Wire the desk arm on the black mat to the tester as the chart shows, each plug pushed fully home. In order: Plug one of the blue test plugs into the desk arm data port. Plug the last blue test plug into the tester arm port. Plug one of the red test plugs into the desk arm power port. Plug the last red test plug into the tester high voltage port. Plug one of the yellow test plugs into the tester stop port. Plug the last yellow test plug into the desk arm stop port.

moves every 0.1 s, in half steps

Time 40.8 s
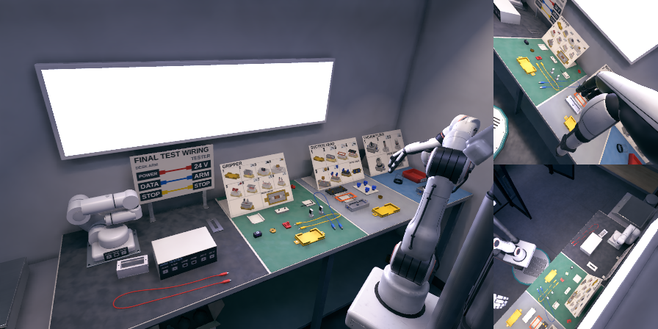C525 R695646538500600500425500566136t521485675i530648677m506649678r482650673l460647646e656588442

R499498498
Ri499500500m500498500
Ri497500500m500473498r500485502l500497502
Ri494500500m501437479r501441491l502469509
R497500500i493500499m502424446r502417458l509424494
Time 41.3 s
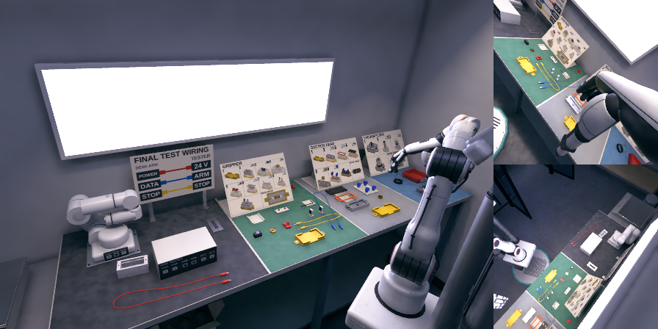C525 R695646538500600500425500566126t521485675i527648677m506615673r482624674l461637651e656588442

Rm503447440r503432425l510415454
Rm502479459r502470436l506448436
Rl501487452
Rm500499491r501500492l500501482
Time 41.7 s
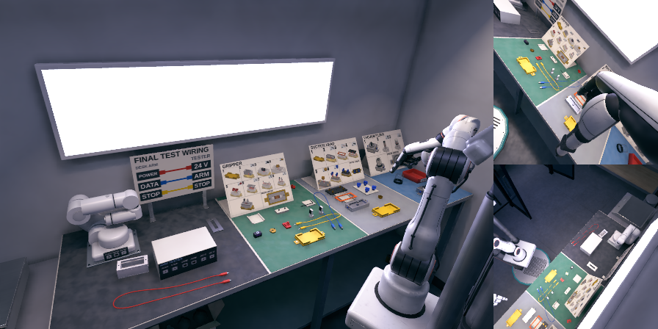C525 R695646538500600500425500566097t521484675i522643678m509562612r485557597l469554593e656588442

Ri500501500m500500493r501501497l501502492
R490502503498494501500t500506501i500496500
R473504510497484502500t500511501i500490500r500500499
R451524521495476504500t500513501i500488500
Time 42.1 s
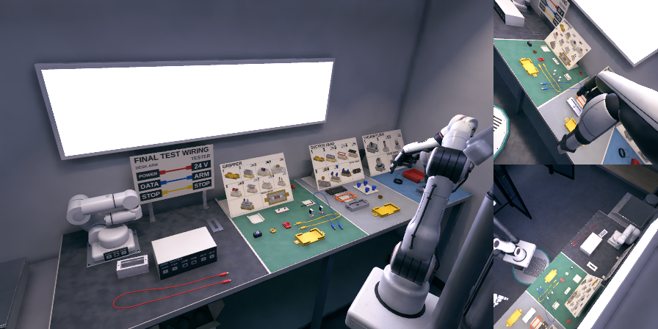C525 R692646539499600499421500562088t522491676i522637678m509562605r486557594l470556585e657588443

R430550530495472504500t500513500i500489500
R420570533492472503500t500513500i500488500
R415578533494472505500t500512500i500488500
R415584533495474504500t500513500i500489500
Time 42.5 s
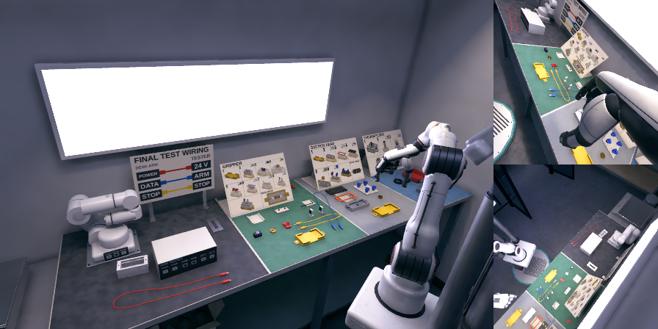C525 R676660546498600493410501543063t522507677i522621678m509562605r486557594l470556585e658589451

R415586533495474504500t500512500i500488494
R417586532498476504500t500510498i500488487
R418588531498476504500t500509493i501488480
R418590531497476502500t500509485i501490485
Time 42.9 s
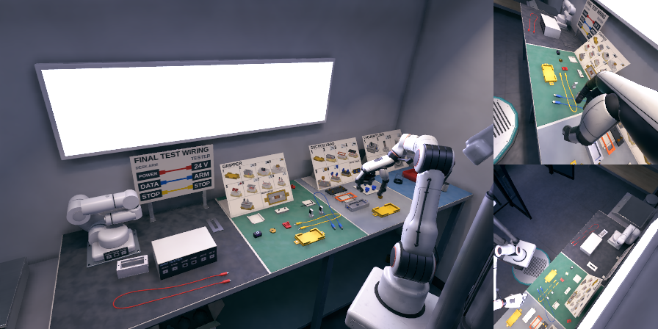C525 R657680553498599488403501525039t522522674i522604664m509562605r486557594l470556585e658593463

R421590531497476502500t501508484i502490492
R422592529497476502500t500503491i502490498
R424596525497476502500t501506492i501495500
R430590520497478502500t501511495i500495500
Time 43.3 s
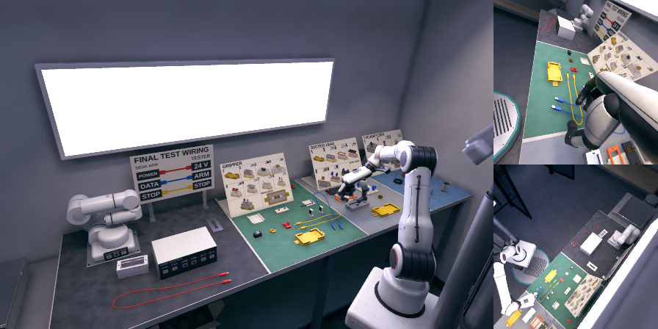C525 R640700559500598482400501506025t522531658i525592656m509562605r486557594l470556585e656600478

R442584516497480502500t502510496i500495500
R457570510498482501500t501508499i500496500
R474558502500486503500t501503500
R488536497501492502500
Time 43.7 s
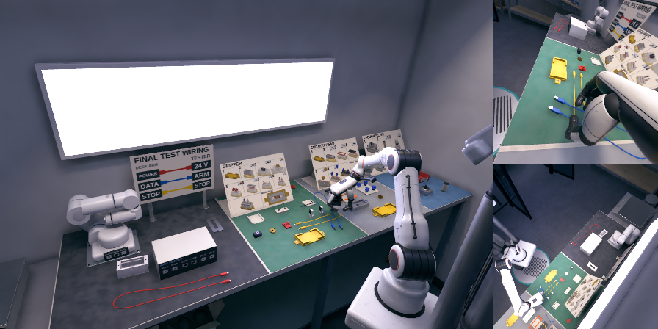C525 R630717561502598479400500491012t524542655i525589657m509562605r486557594l470556585e653609490

R496516495501496502500t500502500
R498502497t500503500
Rt500501499i500497499
R500498497t500504498i501493497m500500497r500501497l500500497
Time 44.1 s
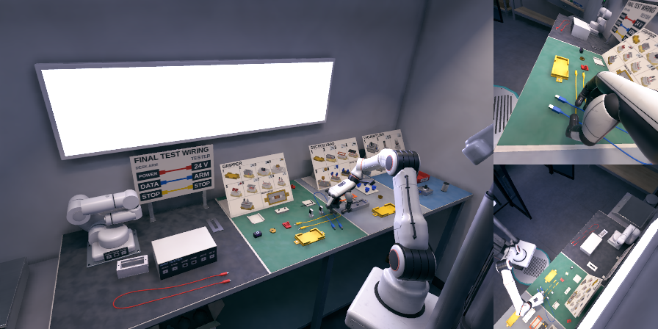C525 R630719561502598479401500489010t524544655i525588657m509562605r486557594l470556585e653610491

Rt500501499i500498499m500500501r499500500l500500499
Rt500504499i500497499m500500499r500500498l500500498
Rt500500501i499503501m500500502r500500502l500500502
hold
R500498497
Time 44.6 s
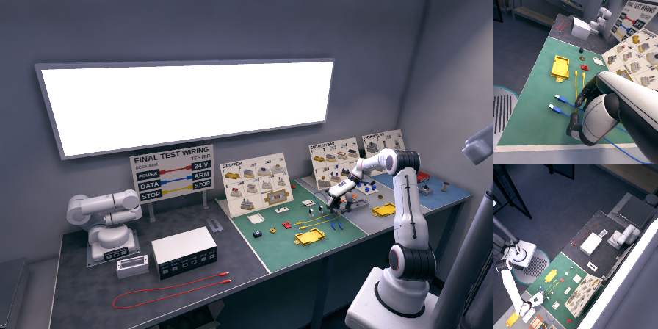C525 R630719561502598479401500490006t524546654i525587656m509561605r486557594l469556585e653610491

hold
hold
R500498497
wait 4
R500506493
R499516488
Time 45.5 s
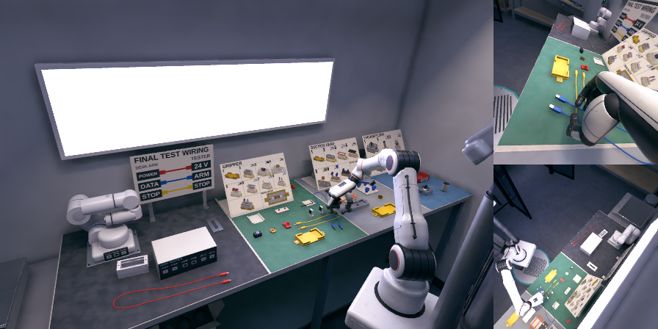C525 R630720560502598479401500490007t524546654i525588656m509561605r486557594l469556585e653609491

R500528487502502499500
R499536488
R498538491
R499532496
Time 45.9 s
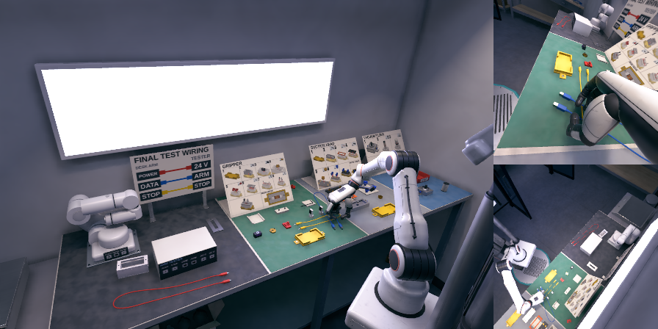C525 R630727558502598479400500490007t524546654i525588656m509561605r486557594l469556585e653611492

R500520497
R500512497
R500512497
R499512498
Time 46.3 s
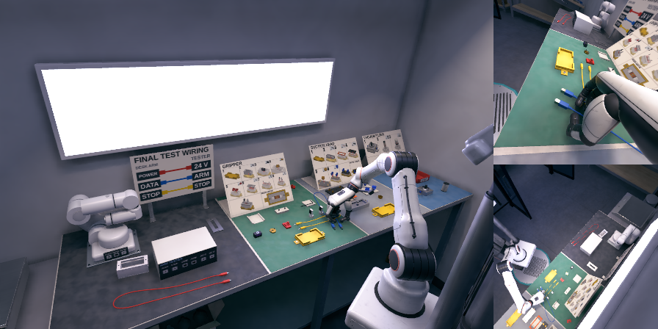C525 R630731558502598479400500491007t524546654i525588656m509561605r486557594l469556585e653612493

R500506500
Ri500500501
R500502497
Rt499499501
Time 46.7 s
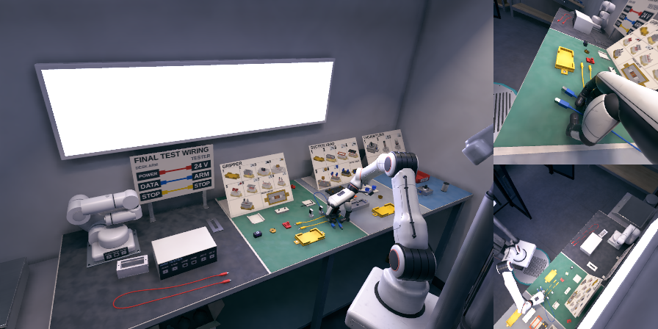C525 R630732558502598480400500491007t525546654i525587656m509561605r486557594l469556585e653612494

hold
R501492494503500500500t499499501i499501501
R502478486507500502500
R504474472515500506500
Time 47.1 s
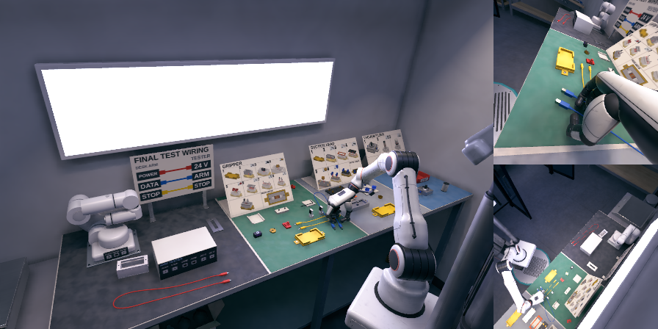C525 R630730557501598482400500491008t524545655i525588657m509561605r486557594l469556585e653610491

R506480458523500510500
R506492461521500512500
R504500472516500508500
R504506485509500506500
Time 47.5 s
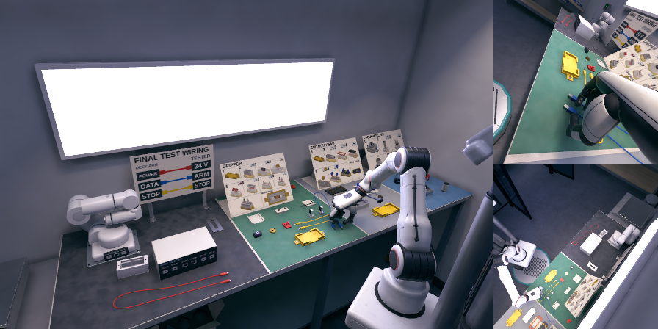C525 R631728551494600497401494490008t524545655i525588657m509561605r486557594l469556585e655602481

R502508493504500502500
R504506499504500499500
R510500500505500496500
R513494498507500492500
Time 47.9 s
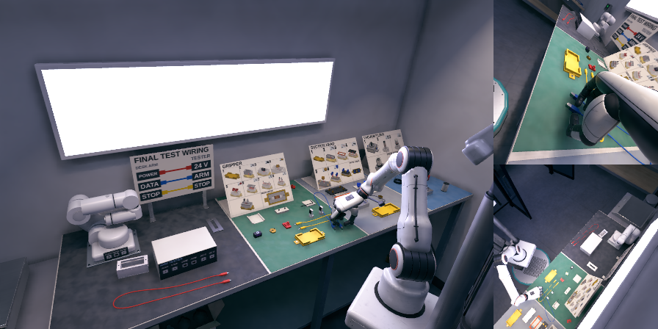C525 R632730550494600501401494490008t524545655i525588657m509561605r486557594l469556585e655601479

R513492498509500488500t500502500i500498500
R510490497509500486500t501503499i501497499r500500499l501500499
R509490498511502484500t501505498i501495498m500500497r500500497l501500497
R508494497512504486500t500503500i500496500m500501500r500499500l501500500
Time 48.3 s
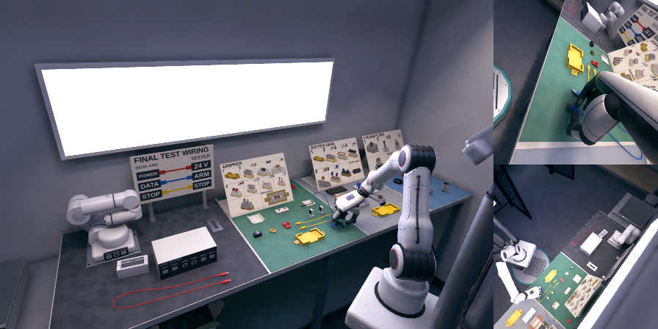C525 R635728551504600508401505491004t525548654i526585656m509561604r486557593l470556584e653597473

R510496497512504489500t500503500i500495500r500500501
R509498496508504491500i500496501
R506502495506504495500t500503500i501495500
R503504498t500503501i501495500
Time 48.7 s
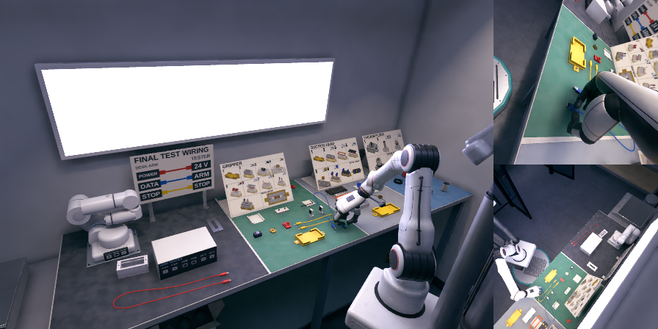C525 R637728550511598514401512494000t525551654i526581657m509562605r486557594l470556585e652595468

R500506497500500503500t500503501i501495500
R496506498499500506500t500504500i500495500
R492506499t500504500
R489506498495498504500t500505500i500499501
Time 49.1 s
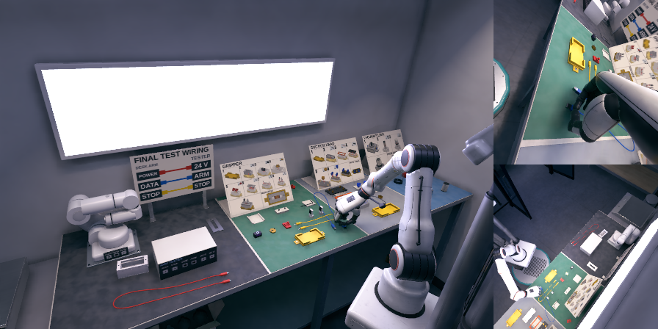C525 R636728550509599515401509495000t525555655i527573656m509562605r486557594l470556585e653595469

R488504501489494506500
R487504502482492503500t500503499i500502501
R484504502480492497500t500499499i499505501
R484506499482494479500t500496499i498508501
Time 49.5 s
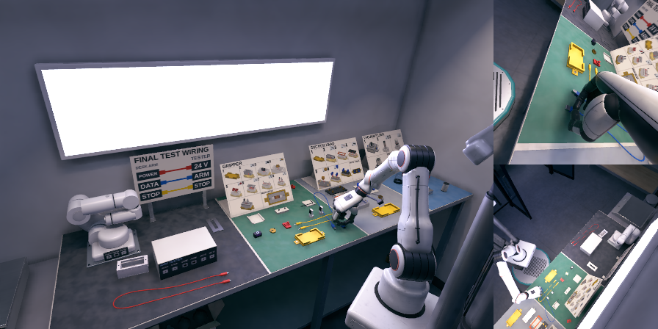C525 R634729550507600504401507489000t524555656i527574656m509562605r486557594l470556585e652598475

R487508500483494460500t500496499i498508501
R498506501485492466500i498508502
R515506504485492484500i498507503
R524508505480492507500t500496500i498512504
